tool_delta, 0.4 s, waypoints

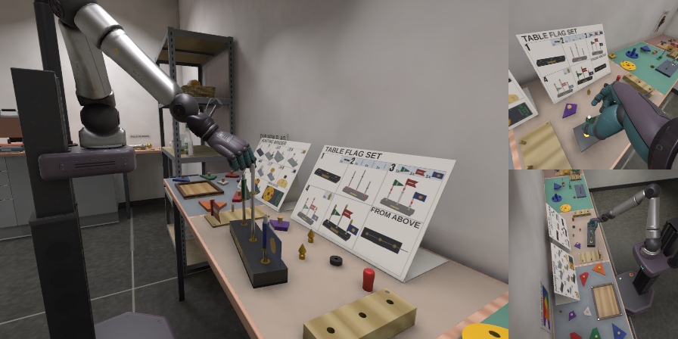R -31 137 729, 25 87 43, 86 0 -51, 25, tips 15 19 125, 15 74 125, 6 44 74, -10 41 66, -22 39 60. Base. Camera 353, 0 19 98, 100 0 0

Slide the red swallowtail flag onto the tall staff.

R515472497502500497500t500500500i500500500m500500500r500500500l500500500 B500500500
